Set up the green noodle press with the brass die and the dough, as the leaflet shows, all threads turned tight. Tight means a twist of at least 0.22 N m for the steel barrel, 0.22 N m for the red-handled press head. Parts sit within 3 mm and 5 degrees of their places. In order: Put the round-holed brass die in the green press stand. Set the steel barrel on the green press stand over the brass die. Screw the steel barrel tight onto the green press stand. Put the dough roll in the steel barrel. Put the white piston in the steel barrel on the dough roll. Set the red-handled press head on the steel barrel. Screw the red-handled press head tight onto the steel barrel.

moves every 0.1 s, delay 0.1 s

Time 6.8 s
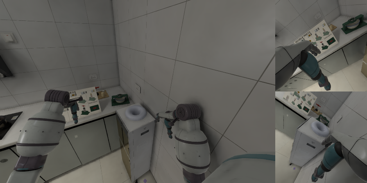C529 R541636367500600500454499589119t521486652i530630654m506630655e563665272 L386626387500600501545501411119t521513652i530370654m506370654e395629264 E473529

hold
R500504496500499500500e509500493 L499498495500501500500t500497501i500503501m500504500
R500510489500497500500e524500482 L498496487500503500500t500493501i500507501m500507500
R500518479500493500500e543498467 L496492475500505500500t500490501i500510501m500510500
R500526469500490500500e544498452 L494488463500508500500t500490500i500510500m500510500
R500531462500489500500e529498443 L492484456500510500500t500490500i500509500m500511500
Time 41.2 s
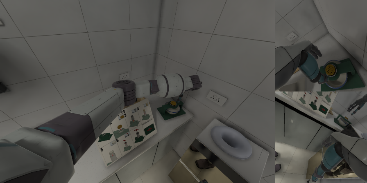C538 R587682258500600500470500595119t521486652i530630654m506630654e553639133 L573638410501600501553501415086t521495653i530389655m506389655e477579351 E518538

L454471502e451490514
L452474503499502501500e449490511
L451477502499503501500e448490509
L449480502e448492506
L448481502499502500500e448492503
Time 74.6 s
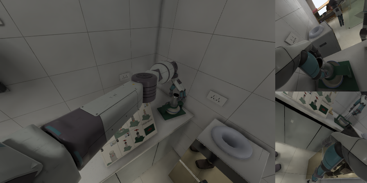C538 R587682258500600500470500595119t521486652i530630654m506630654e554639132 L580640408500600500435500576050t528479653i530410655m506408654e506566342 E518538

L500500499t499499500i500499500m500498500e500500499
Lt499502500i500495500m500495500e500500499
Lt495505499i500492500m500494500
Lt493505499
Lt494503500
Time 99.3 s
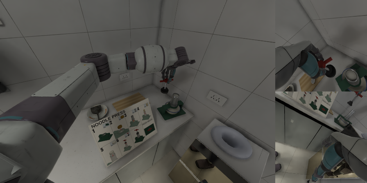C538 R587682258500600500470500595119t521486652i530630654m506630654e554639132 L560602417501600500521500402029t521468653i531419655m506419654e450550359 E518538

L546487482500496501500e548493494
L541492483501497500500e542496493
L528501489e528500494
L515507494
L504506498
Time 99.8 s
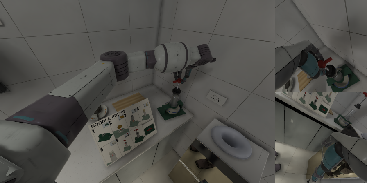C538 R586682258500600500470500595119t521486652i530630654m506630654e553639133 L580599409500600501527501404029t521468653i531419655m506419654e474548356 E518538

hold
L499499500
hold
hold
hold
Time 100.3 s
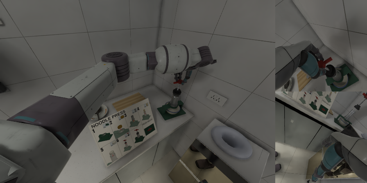C538 R587682258500600500470500595119t521486652i530630654m506630654e554639133 L580600409500600501527501404029t521468653i531419655m506419654e474548356 E518538

L501503501500498500500
L501507501500497500500t505474492
L502512500500497500500
L501513500500498500500
L500513500
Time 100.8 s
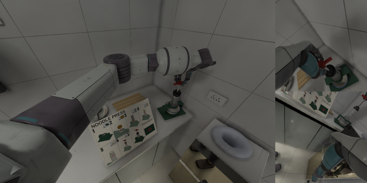C538 R586682258500600500470500595119t521486652i530630654m506630654e553639132 L581605409501600501531500405029t523468653i531419655m506419654e476551355 E518538

L500510500
L500506500
hold
hold
L501501499500510500500
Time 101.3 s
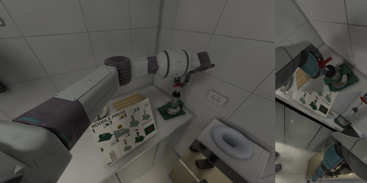C538 R587682258500600500470500595119t521486652i530630654m506630654e554639133 L581607409501600501531500405028t523467653i531418655m506419654e477552355 E518538

L501500498500522500500e477497506
L500500498500533500500
L500500498500540500500e460499507
L501499498500537499500
L501499498500528499500
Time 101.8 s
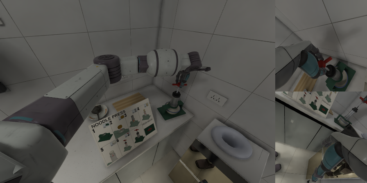C538 R587682258500600500470500595119t521486652i530630654m506630654e554639132 L581607409499600501476501403028t523467653i531418655m506419654e461552358 E518538

L501499498500516499500
hold
Lt502474492i498519494m500509497
hold
Lt502480495i499515496m500507498
Lt501493499i501505499m501502499
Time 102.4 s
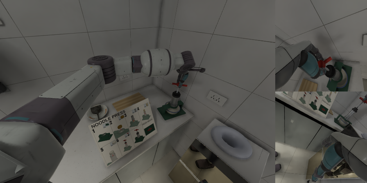C538 R587682258500600500470500595119t521486652i530630654m506630654e554639132 L581607409500600501463501407029t522467653i530418655m505418654e457553359 E518538

Lt501500500i501500500m501500500
L501500498499501500500t501501500i501500500m501500500
Li500499500m500500499
L501500499t500501500m500500499
Lt500503500i500498500m500498500
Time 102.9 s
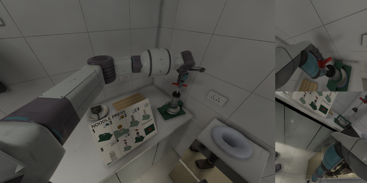C538 R587682258500600500470500595119t521486652i530630654m506630654e554639133 L581607409500600500462500408033t523469653i531415655m506416654e457553359 E518538

Lt500506500i500493499m500493500
Lt499509500i499490499m500489500
L500500500500501500500t499511500i499489499m500487499
L500500499t499511500i499490500m500489500
L503501494500499500500t499511500i500490500m500491500
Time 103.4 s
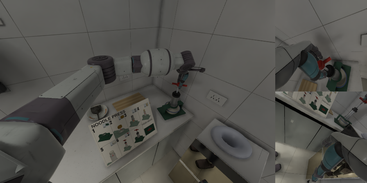C538 R587682258500600500470500595119t521486652i530630654m506630654e554639133 L581607408500600500461500408060t522482653i530402654m506401654e457553359 E518538

L508502486500497500500t500511500i500490500m500491500e508498500
L514502478500496500500t500511500i500490500m500490500e512497499
L516501473500496500500t500511500i500490500m500490500
L511500467500496500500t500508500i500492500m500492500
L503501463500495500500t500505500i500495500
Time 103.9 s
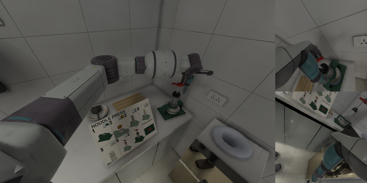C538 R586682258500600500470500595119t521486652i530630654m506630654e553639133 L587608396501600500467500406092t521498653i530386654m506386654e461553358 E518538

L491501465500495500500e495499501
L480501469500495501500
L470500481500495501500
L466500493499495500500
L466501508499495500500m499502500e472499502
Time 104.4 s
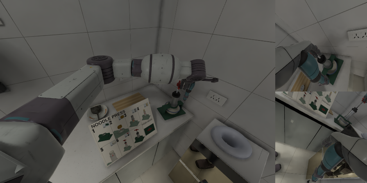C538 R586682258500600500470500595119t521486652i530630654m506630654e553639133 L578608384501600501475502403097t521500653i530384654m506383654e456553359 E518538

L470501520499495501500m500501501e477497501
L481501530499495501500e488498500
L493501536499495501500e500499500
L508501536499495500500m499500500e515499500
L520501533500495500500m499499500
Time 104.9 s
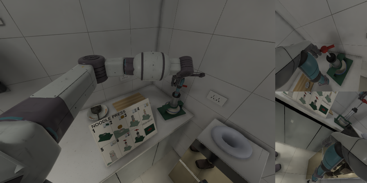C538 R587682258500600500470500595119t521486652i530630654m506630654e554639133 L569609398500600500484500401095t521500653i530386655m506385655e449552359 E518538

L531499524501495500500
L538500513501495500500i500497500
L541501498501495500500e545499494
L538501484501495500500e541498493
L530500472501495500500e530499494
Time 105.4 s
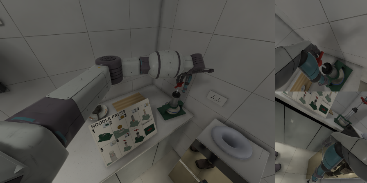C538 R586682258500600500470500595119t521486652i530630654m506630654e553639132 L587609402500600499494499400097t521500653i529382654m505384655e470552357 E518538

L519500465501496500500e520501496
L504500463501496500500i501502500e506502499
L492499464501496500500m501502499e495501501
L479500472500495500500i500501500e484501503
L470501481499495500500m500503499
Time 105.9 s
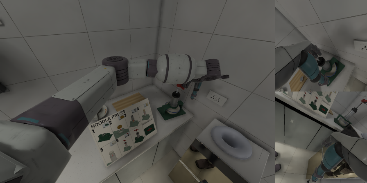C538 R586682258500600500470500595119t521486652i530630654m506630654e553639132 L589609386501600501501501400097t521500653i530384654m506383654e473553356 E518538

L465501496499495500500
L465501509499495501500m499501500
L472502523499494501500e479499503
L481502531499494501500e488497502
L494502536499495501500m499499501e501498500
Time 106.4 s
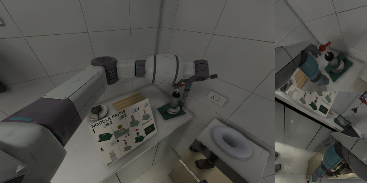C538 R587682258500600500470500595119t521486652i530630654m506630654e554639132 L572609391500600501512501401096t521500653i530384654m506385654e460553358 E518538

L507501537499495500500e514499498
L519499532500495500500e525498496
L524500524501496500500i500498500e530499495
L524500512501497500500i501498500e527500495
L519499504i501498500e521499495
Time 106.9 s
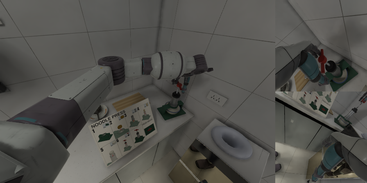C538 R586682258500600500470500595119t521486652i530630654m506630654e554639132 L579610405500600499519500402096t521500653i529384655m505384655e469553357 E518538

L511499499
hold
hold
Li500501500
L500500501t500498500i499500500m500501500
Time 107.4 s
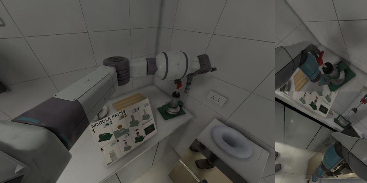C538 R587682258500600500470500595119t521486652i530630654m506630654e554639133 L583609405500600500520500402097t521500653i530382655m505384655e475553356 E518538

L498500502500498500500t500494500i499500500m500505500
L495500504500497500500t500491500m500508500
L494500505500497500500t500489500m500510500
L493500506500497500500t500489500i501500500m500511500
L493500506500497500500t500489500m500511500
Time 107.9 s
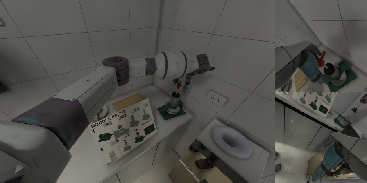C538 R587682258500600500470500595119t521486652i530630654m506630654e554639133 L581609407500600500524500403079t522488653i529382655m505396655e474553356 E518538

L494500505500498500500t500498500i500504500m500501499
L497500503500499500500t500489499i500513501m500502499
L499500501500501500500t500501500i500502500m500503500
L500500501500512500500t500498500i500501499
L499500501500524500500i500502499e474497506
